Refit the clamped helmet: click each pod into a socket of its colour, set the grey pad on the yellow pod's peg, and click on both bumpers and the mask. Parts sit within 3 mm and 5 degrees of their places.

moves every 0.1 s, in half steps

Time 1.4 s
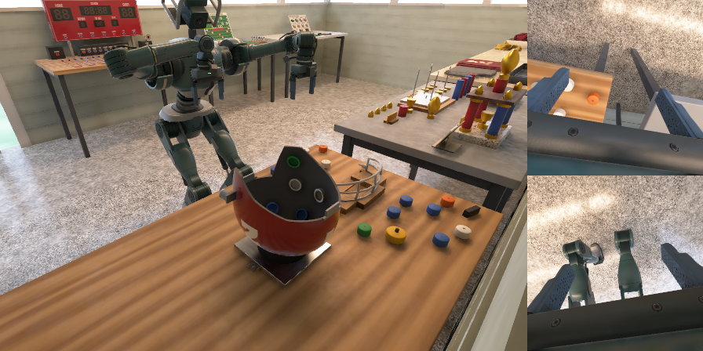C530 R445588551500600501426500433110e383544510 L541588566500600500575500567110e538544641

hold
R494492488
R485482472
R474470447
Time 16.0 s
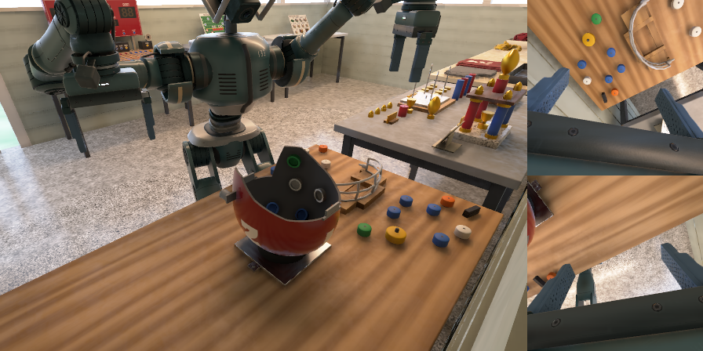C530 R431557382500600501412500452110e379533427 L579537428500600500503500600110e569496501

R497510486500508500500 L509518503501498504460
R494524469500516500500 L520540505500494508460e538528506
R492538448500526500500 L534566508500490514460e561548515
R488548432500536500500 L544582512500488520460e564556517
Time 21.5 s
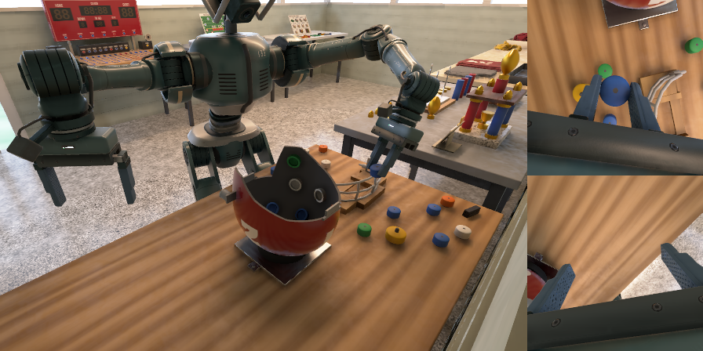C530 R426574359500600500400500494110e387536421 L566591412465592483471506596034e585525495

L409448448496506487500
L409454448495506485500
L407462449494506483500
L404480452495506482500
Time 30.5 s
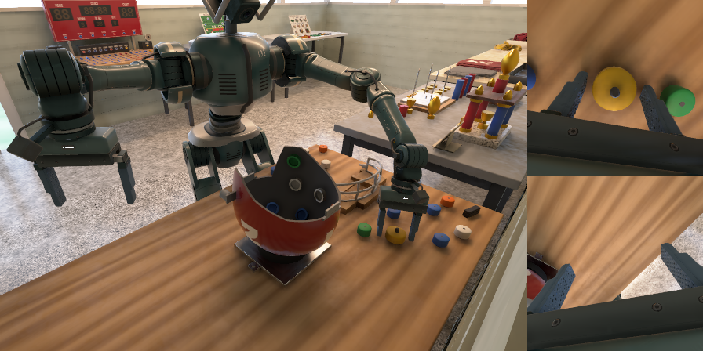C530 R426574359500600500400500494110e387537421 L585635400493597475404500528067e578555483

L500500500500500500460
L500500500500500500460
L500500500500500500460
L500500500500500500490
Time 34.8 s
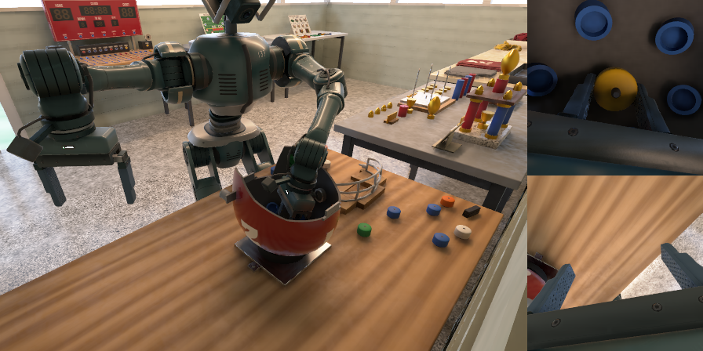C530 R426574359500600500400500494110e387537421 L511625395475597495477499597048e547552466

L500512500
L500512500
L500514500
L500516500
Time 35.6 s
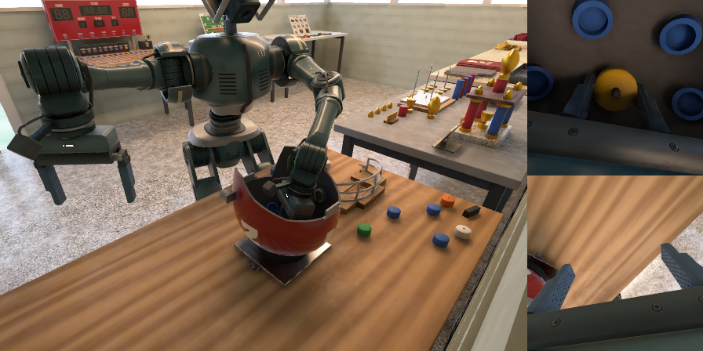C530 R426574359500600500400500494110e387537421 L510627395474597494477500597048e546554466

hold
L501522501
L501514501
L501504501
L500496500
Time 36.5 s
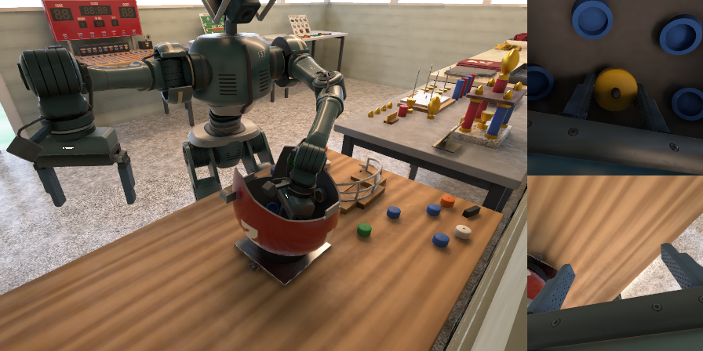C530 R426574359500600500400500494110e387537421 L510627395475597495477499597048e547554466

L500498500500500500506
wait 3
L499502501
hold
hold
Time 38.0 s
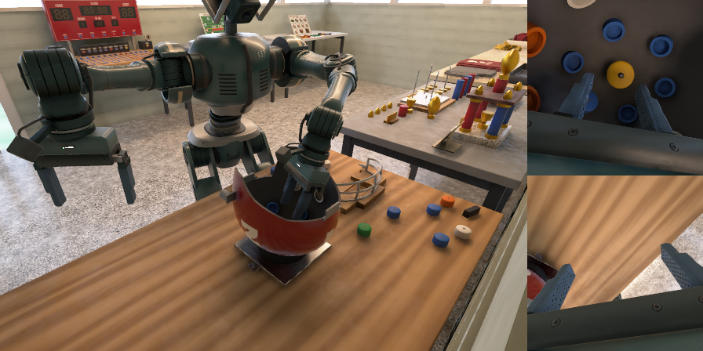C530 R426574359500600500400500494110e387537421 L515603392470595488463500593054e554542469

L554398491493474513500e553444532
L569410495492472514500
L581424497492470514500
L592446500492470511500
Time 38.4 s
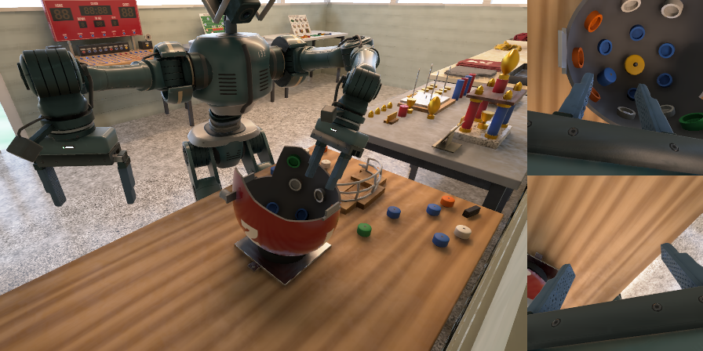C530 R426574359500600500400500494110e387537421 L531585391465590475443501582054e567532477

L602470504492470511500
L609498508492470511500
L612520511493470510500
L609536514493470507500
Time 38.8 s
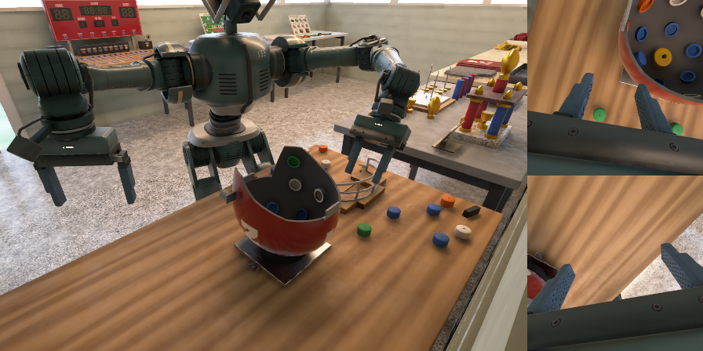C530 R426574359500600500400500494110e387537421 L555585393465586461426500567054e581533488

L608546515494470506500
L608554518493470504500e542524546
L606558517490470504500e538528545
L604564519490470504500e533534540
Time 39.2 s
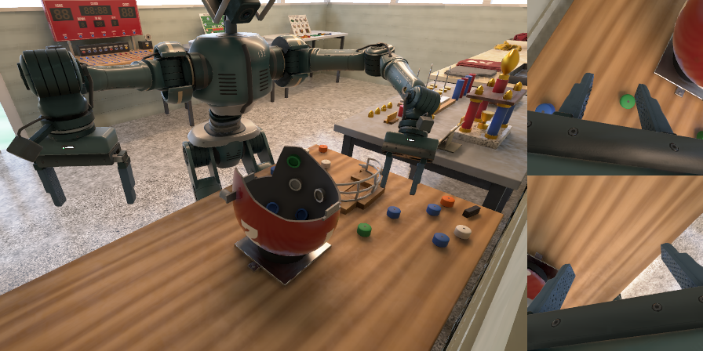C530 R426574359500600500400500494110e387537421 L579598397472581449412500548054e591539498

L601566520492468503500
L599566518492468503500
L599570518490466502500
L594570515487464502500
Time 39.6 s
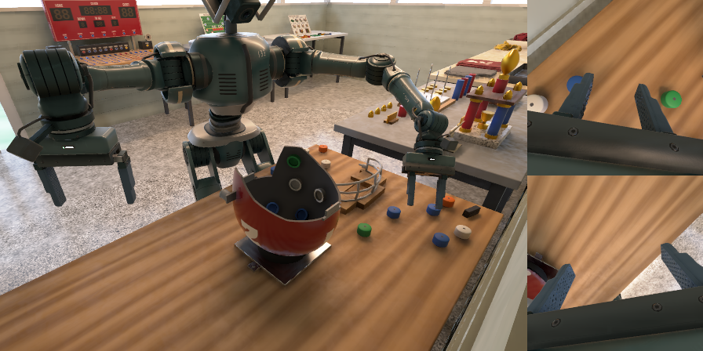C530 R426574359500600500400500494110e387537421 L601613401485577438403501524054e596548505

L586568511486464503500
L565554505489468503500
L541538498490476502500
L517520497494488500500
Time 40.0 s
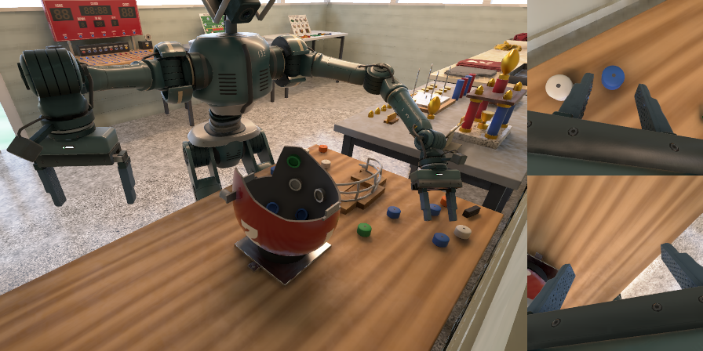C530 R426574359500600500400500494110e387537421 L613624402498571430400500503054e596556508

hold
hold
L499498499500500500500
L500502497
L497514489
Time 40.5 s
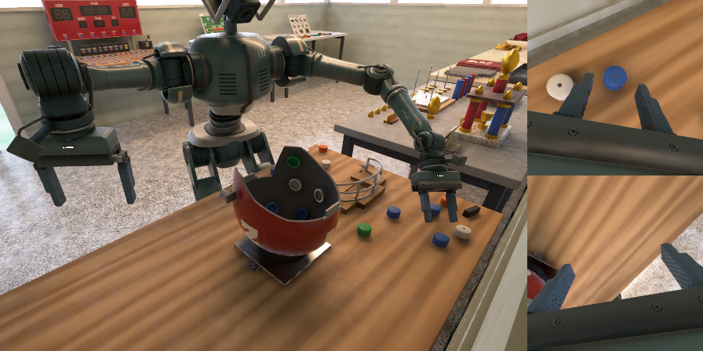C530 R426574359500600500400500494110e387537421 L613624401498571430400500503054e596556507

L495526479500498500500
L495532473
L498534473
L500530477
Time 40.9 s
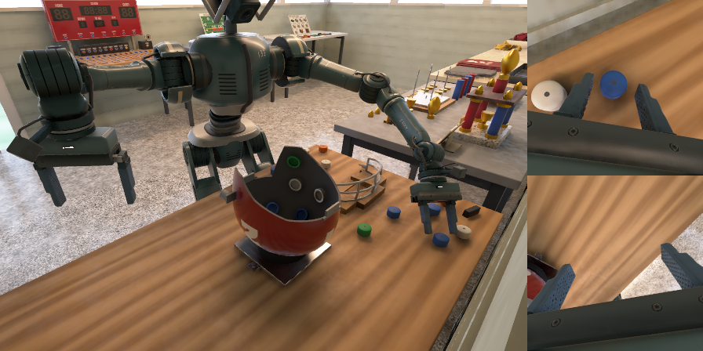C530 R426574359500600500400500494110e387537421 L612630396499571429400500502054e591563501

L500524483
L500514492
hold
hold
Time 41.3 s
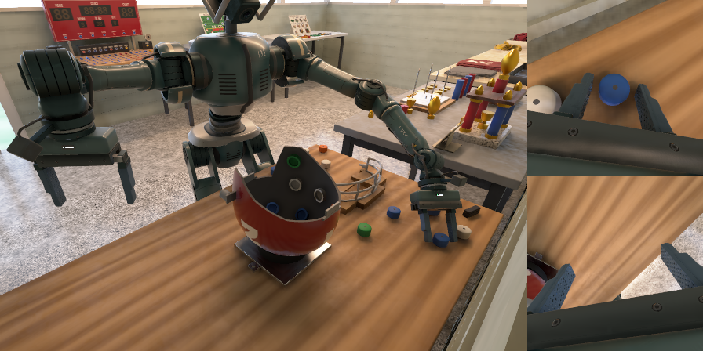C530 R426574359500600500400500494110e387537421 L612634394499571429400500502054e588566498

L501498499500500500460
L501498499500500500460
L500500500500500500460
L500500500500500500460
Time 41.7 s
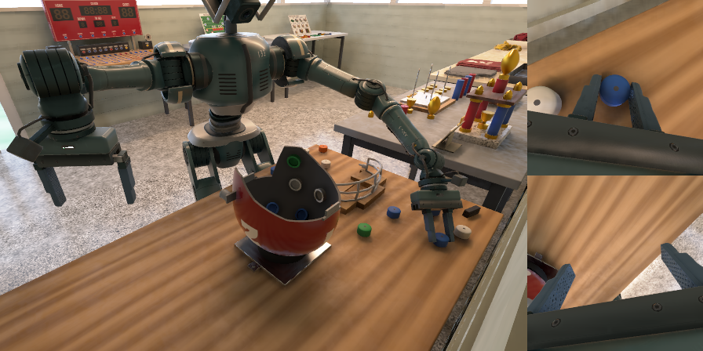C530 R426574359500600500400500494110e387537421 L612634394499571429400500502035e588566497

L500500500500500500465
hold
hold
hold
L497478500501504501500
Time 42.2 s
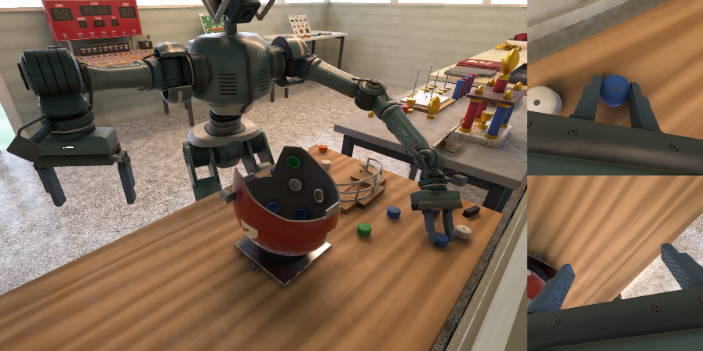C530 R426574359500600500400500494110e387537421 L612633394498571430400500502034e588566497

L487454499506508500500
L463432495510514498500
L439418491516522498500
L422414489520526497500
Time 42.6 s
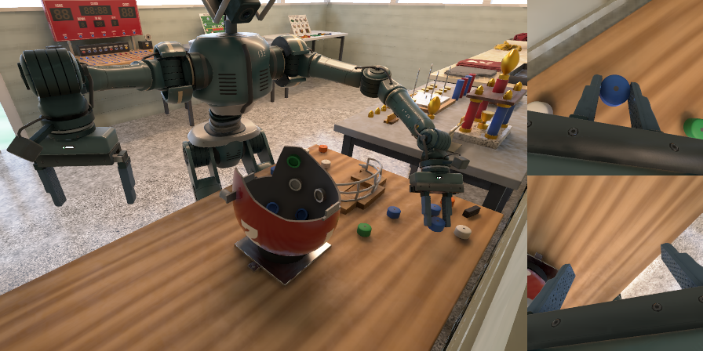C530 R426574359500600500400500494110e387537421 L603617392491577437401500515034e590556497

L411418489520524497500
L404422488517522497500e481432473
L402426489514522497500
L398428490514522497500
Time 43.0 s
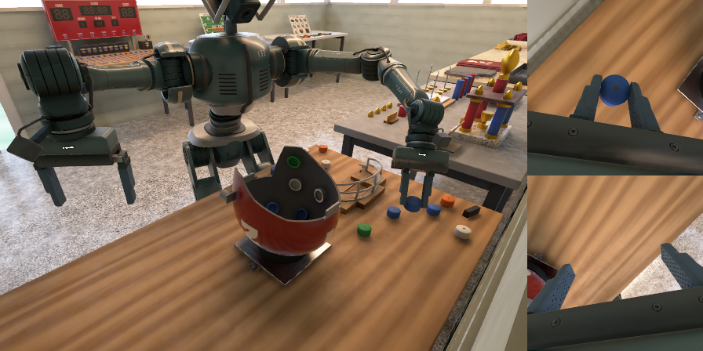C530 R426574359500600500400500494110e387537421 L582600390483585449405500532034e587541492

L397432492515520495500
L397436492514518494500
L395440493513518493500
L390446496513518493500
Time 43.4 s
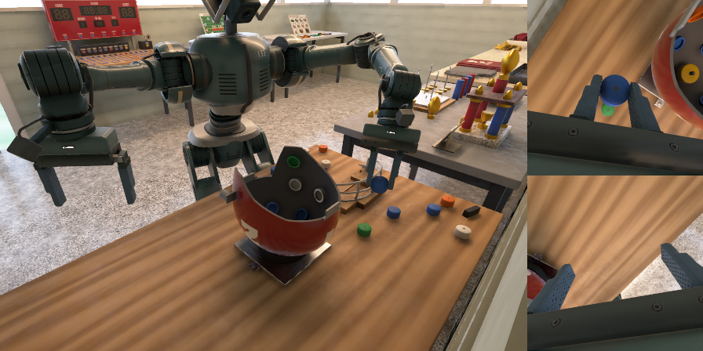C530 R426574359500600500400500494110e387537421 L559586388482590461411501545034e578531485

L388456500514518491500
L388474503515518490500
L391494506515518490500
L401524513517516488500e436494466
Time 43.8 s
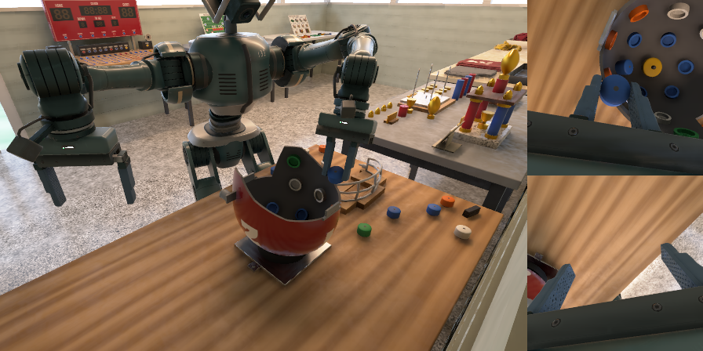C530 R426574359500600500400500494110e387537421 L535582390485595474418502557034e565525477

L413552518518516487500e437506467
L425580522520516486500
L442598528521516487500
L460606533521516484500
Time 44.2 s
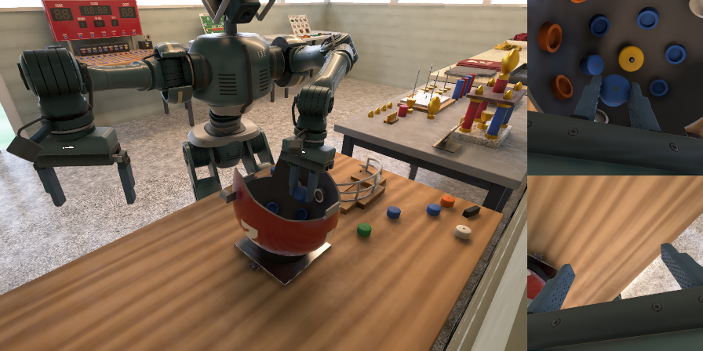C530 R426574359500600500400500494110e387537421 L520601395493599491426501567034e552530470

L477602536520514483500
L489580531515512487500
L502552524511508491500
L506526514507504496500
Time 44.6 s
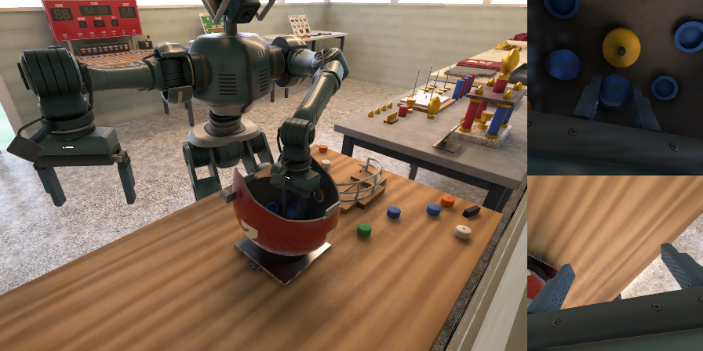C530 R426574359500600500400500494110e387537421 L518616402502600502431500573034e546539466

hold
hold
hold
L506504503501500499500
L511508508
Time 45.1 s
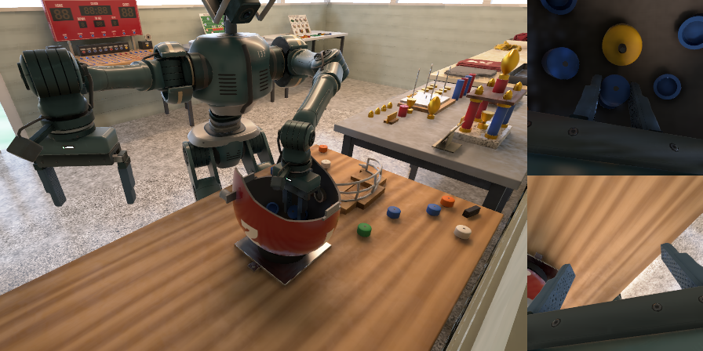C530 R426574359500600500400500494110e387537421 L519617402503600503432500573034e546540466

L511510508501500499500
L510508507
L507508507
L506508506
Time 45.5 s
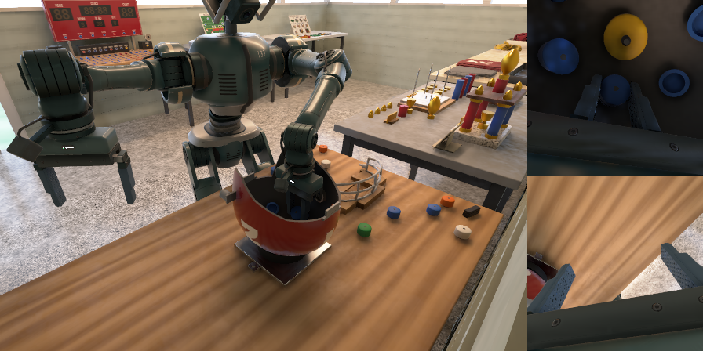C530 R426574359500600500400500494110e387537421 L521619404504600504432500573034e548540467

L507508507
L509510508
L509510508
L512514511
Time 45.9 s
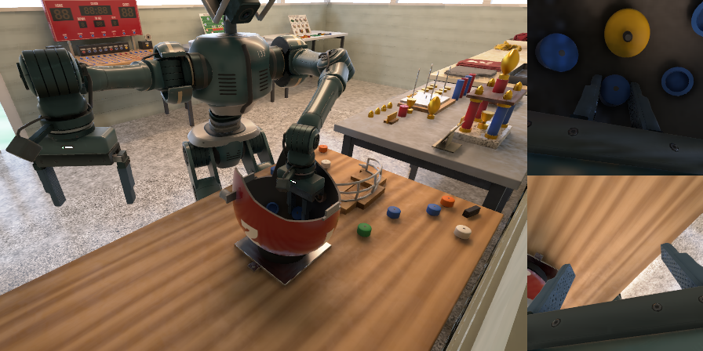C530 R426574359500600500400500494110e387537421 L522620405503600502431500573034e550539468

L514518514
L517522517
L517524517
hold
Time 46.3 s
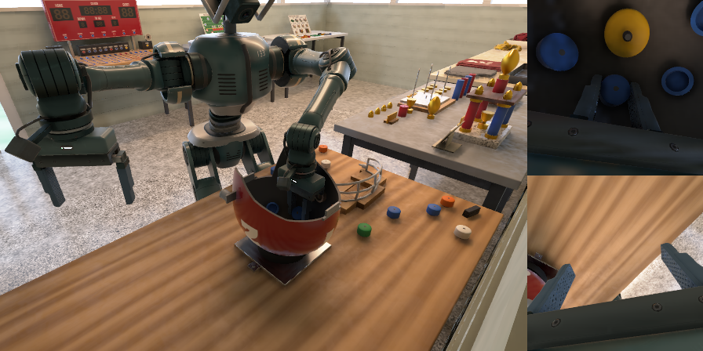C530 R426574359500600500400500494110e387537421 L522620405502600501432501573034e552539468

hold
L519526518
L523528519
hold
hold
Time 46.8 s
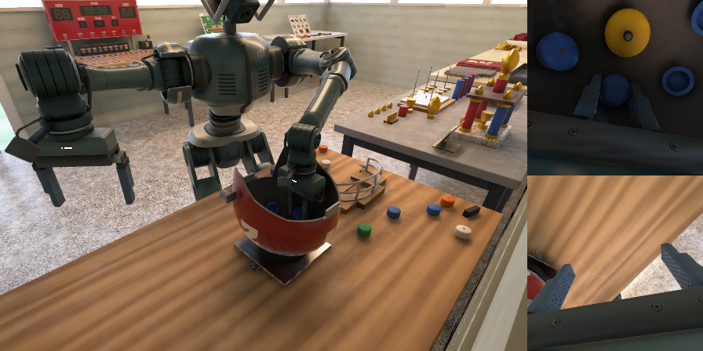C530 R426575359500600500400500494110e387537421 L522620405501600500432501573034e552539468

L516520515
L510514510
L504506504
L500498500
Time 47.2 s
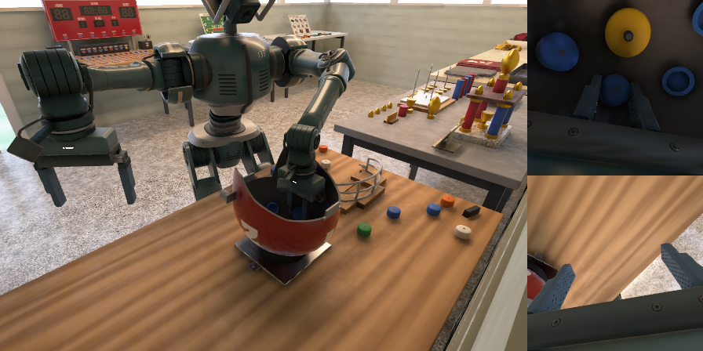C530 R426574359500600500400500494110e387537421 L522620405503600502431500573034e551540468

L499498499
hold
hold
hold
L499496499500500500510
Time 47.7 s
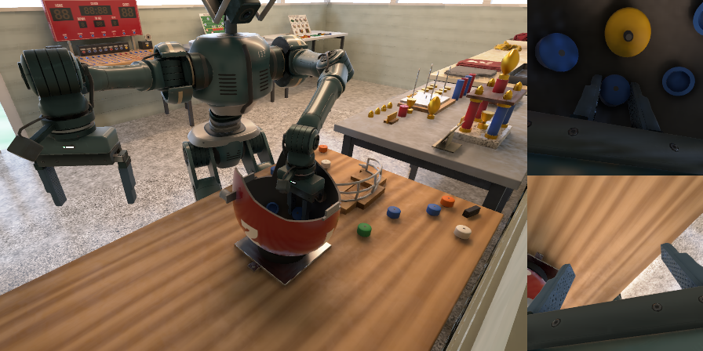C530 R427574359500600500400500494110e387537421 L522620405504600503431500573034e549540467

L499496499500500500506
hold
hold
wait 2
L490490490500500500514
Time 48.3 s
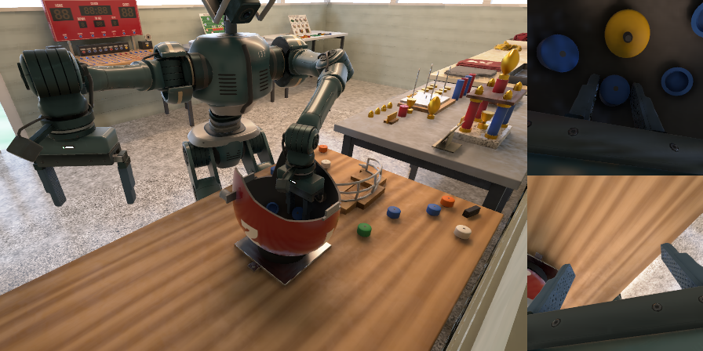C530 R426574359500600500400500494110e387537421 L522620405504600503432500573040e549540467

L480472481
L484446476500502497500
L498422476500506494500
L517404480500508492500
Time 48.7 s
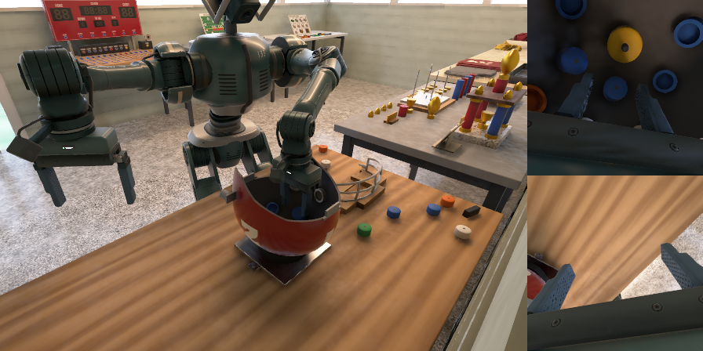C530 R426574359500600500400500494110e387537421 L519608400506600503433501574054e543537466

L532396484500506492500
L548396488501506493500
L562408496503506491500
L582428507505506489500
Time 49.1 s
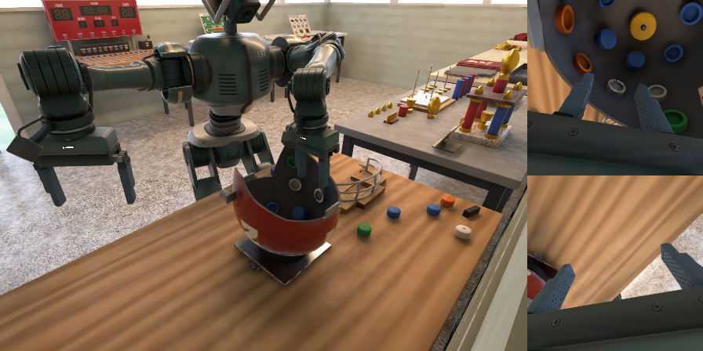C530 R426574359500600500400500494110e387537421 L529586397512599504437505577054e542528468

L596454518510506487500
L602494527511506486500e537486514
L602528535514506483500e544496515
L598552539515506484500e548508513
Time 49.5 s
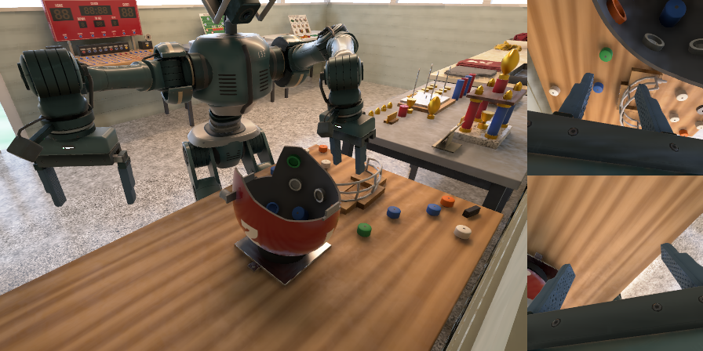C530 R426574359500600500400500494110e387537421 L551583403523597511441505581054e550525471

L595566542515506484500
L587576542515506484500
L581580542515506484500e544542509
L579582543514506483500e545550511
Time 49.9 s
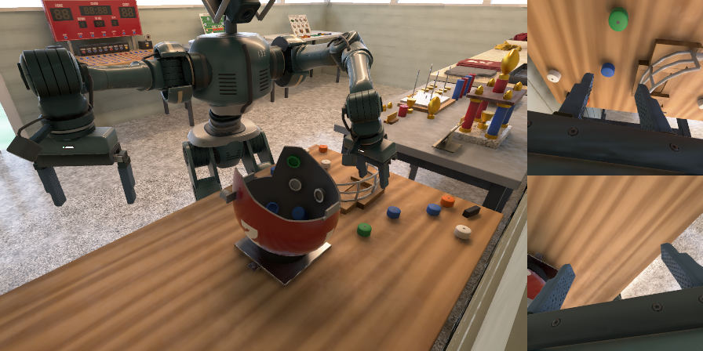C530 R426574359500600500400500494110e387537421 L571599412535591521446502584054e561531473

L576582540512506484500e540552513
L569584538512506484500e530556509
L559582534511508486500e523554508
L544564526507508487500e516542504
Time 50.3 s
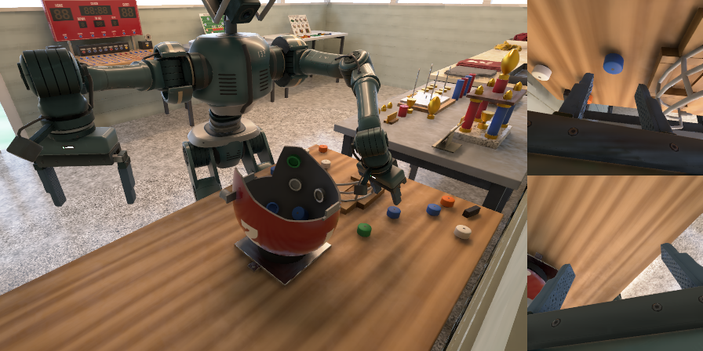C530 R426574359500600500400500494110e387537421 L586618421546584527450500587054e568543475

L529542516506504491500
L513520507
L504506501
hold
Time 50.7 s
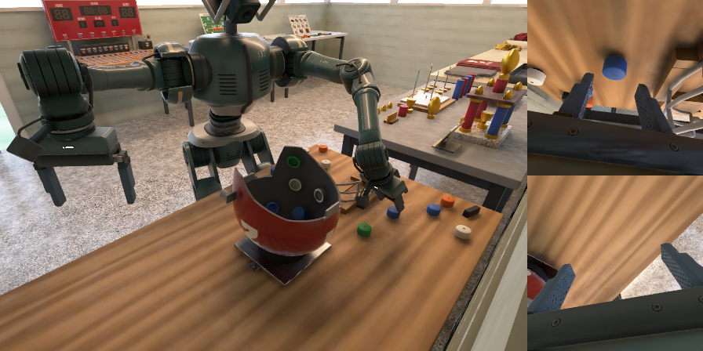C530 R426574359500600500400500494110e387537421 L590623423550582528452499588054e569547476

hold
L509512503499500499500
Re499500501 L519524507e516522510
L521532512e517528514
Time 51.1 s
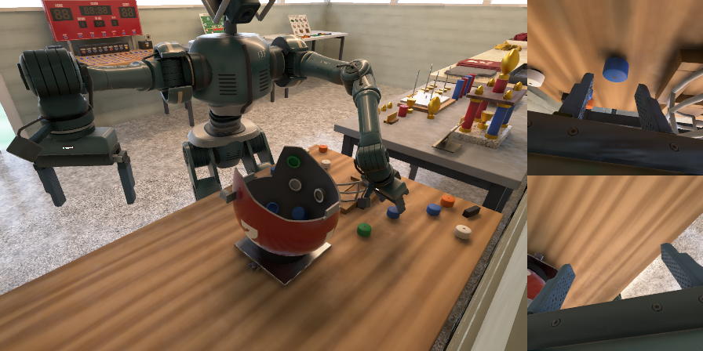C530 R426574359500600500400500494110e387537421 L592626424550582527452500588054e570549477

L521534512
L516530507
L511524505
L506514503
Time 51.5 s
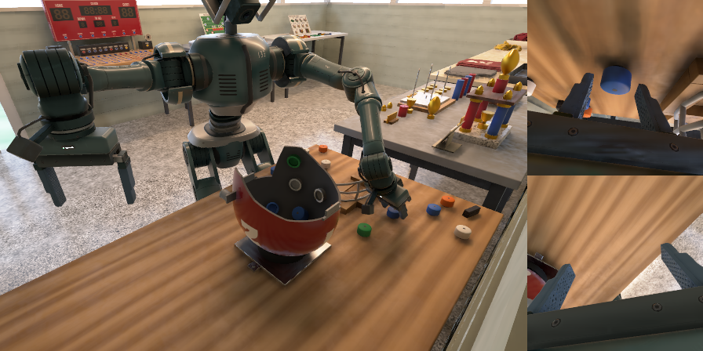C530 R426574359500600500400500494110e387537421 L595632426550582527452500588054e571554478

hold
hold
hold
L500500500500500500460
L500500500500500500460
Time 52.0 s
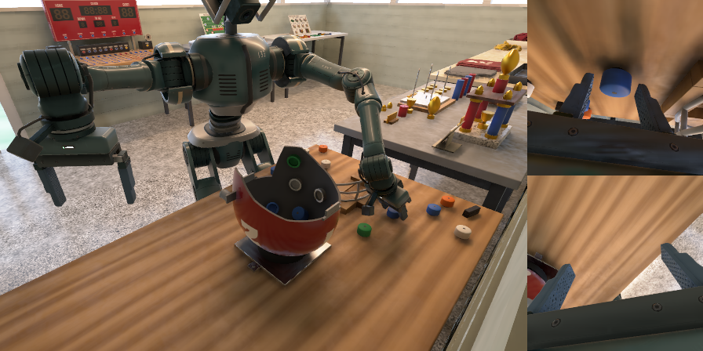C530 R426574359500600500400500494110e387537421 L596633426550582527452500588049e571554478

L500500500500500500460
L500500500500500500460
hold
hold
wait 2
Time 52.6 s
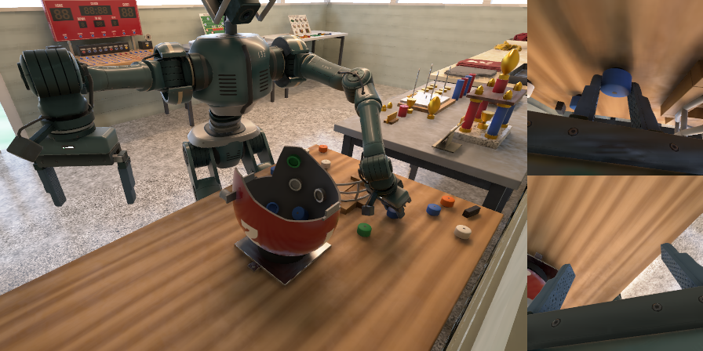C530 R426574359500600500400500494110e387537421 L596633426550582527452500588034e571554478

L496478499499502501500
L491454494499506504500
L474430483497512511500
L453414471497518517500
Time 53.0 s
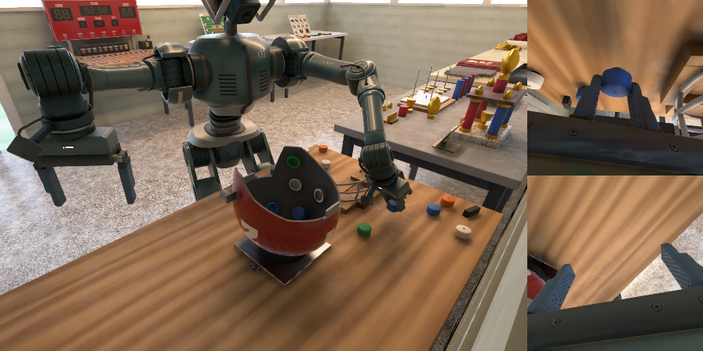C530 R426574359500600500400500494110e387537421 L593624424548584524457499590034e574547479

L439410463496520518500
L430414460496520518500
L423416456493522519500
L419418455492522517500
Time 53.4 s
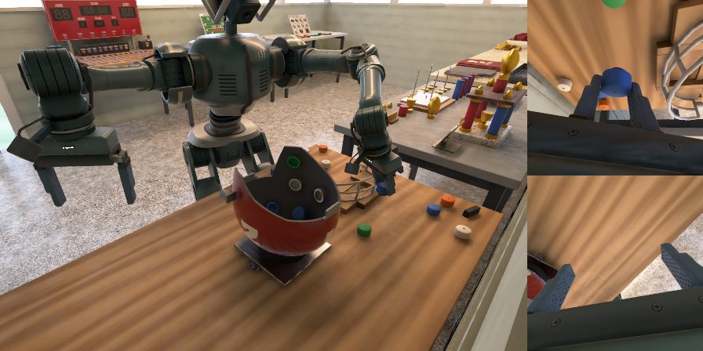C530 R426574359500600500400500494110e387537421 L578604415539591513472498596034e572536479

L416424458492522517500
L412426456492522517500
L409430456492522517500
L405436458490522519500
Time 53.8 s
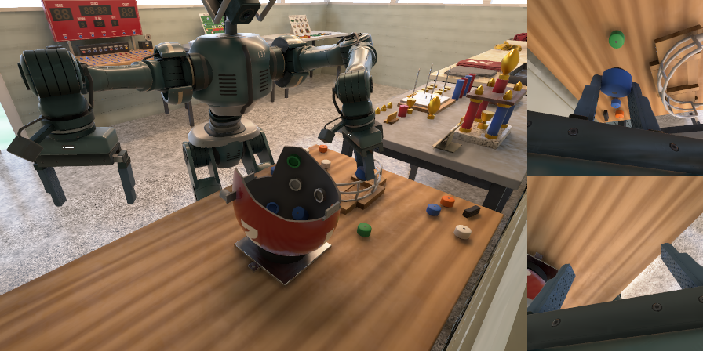C530 R426574359500600500400500494110e387537421 L558588405528596502489501599034e565529476

L402450461490524519500
L395466462492526520500
L393496469493526521500
L394526478496526521500
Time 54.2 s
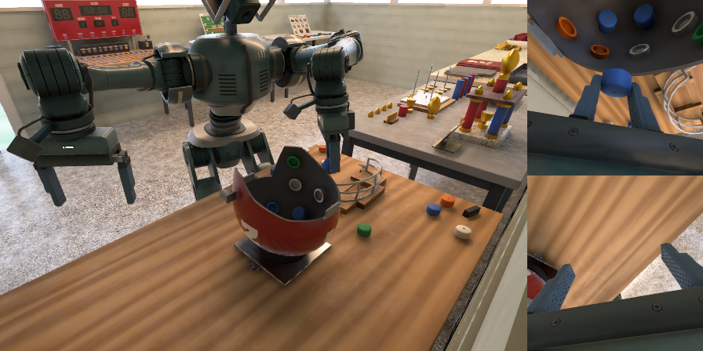C530 R426574359500600500400500494110e387537421 L535581397512599492507507599034e556529472

L404556487498526520500
L409576499500524520500
L418586507500522520500
L421590513502520518500
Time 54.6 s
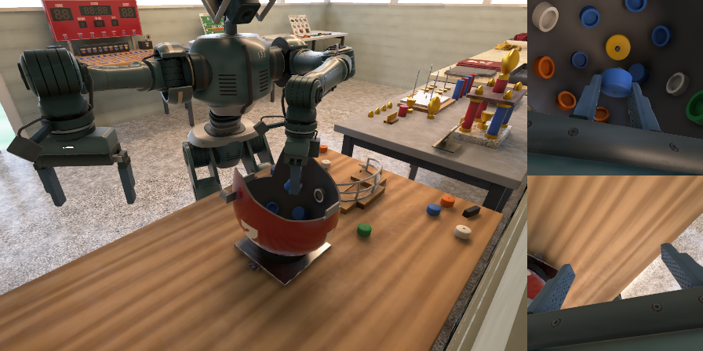C530 R426574359500600500400500494110e387537421 L515596397495600491525510596034e552539468

L430584515502516516500e487548490
L435580515500514514500e487542493
L449562512500510511500
L465544511502506507500
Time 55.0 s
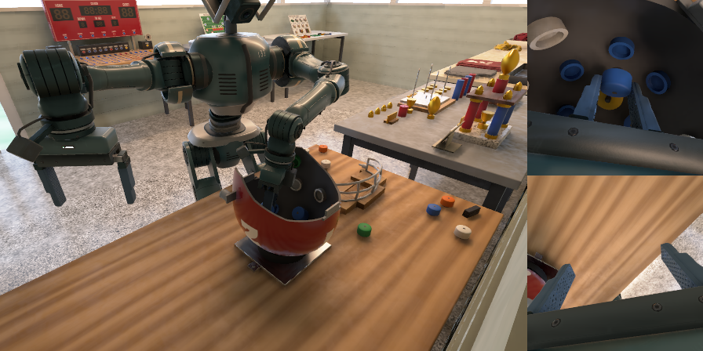C530 R426574359500600500400500494110e387536421 L501613400484598494534512593034e549548467

L485520505
L496504501
hold
hold
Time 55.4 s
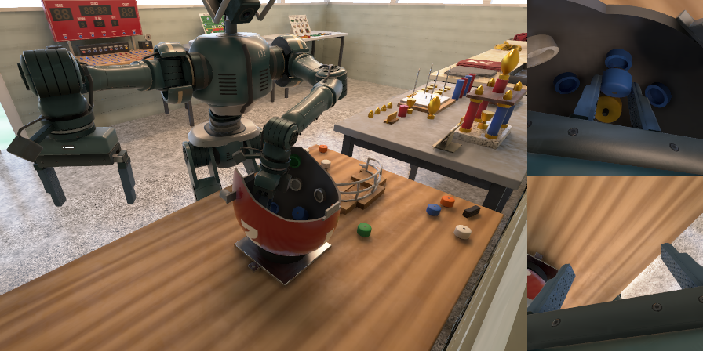C530 R426574359500600500400500494110e387536421 L498616401483598494534512593034e548550467

L497506500501500501500
L496514499
L493514499
L492510500
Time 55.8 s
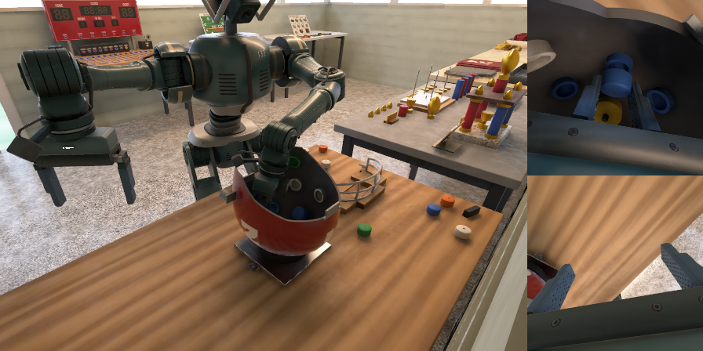C530 R426574359500600500400500494110e387536421 L497618400482598495534511593034e547551466

L493508502
L493508502
L492510503
L489512503
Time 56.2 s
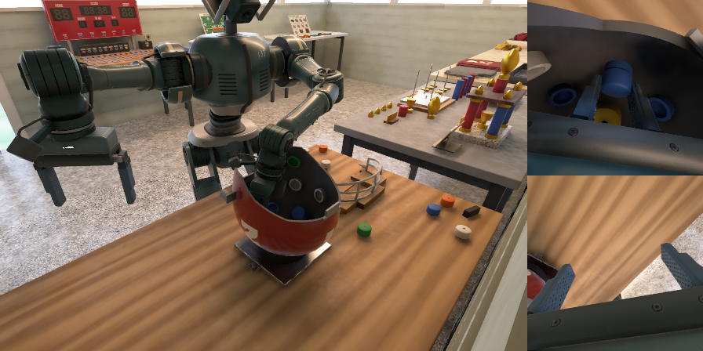C530 R426574359500600500400500494110e387536421 L496620401482598494534511593034e546552466

L489512503
L485518505
L480522506
L476526507
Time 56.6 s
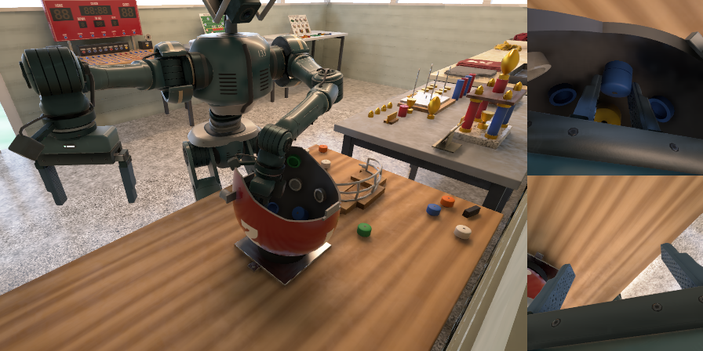C530 R427574359500600500400500494110e387536421 L495620401483598494533512593034e545552466

L476528507
hold
hold
L483520506
L489514503
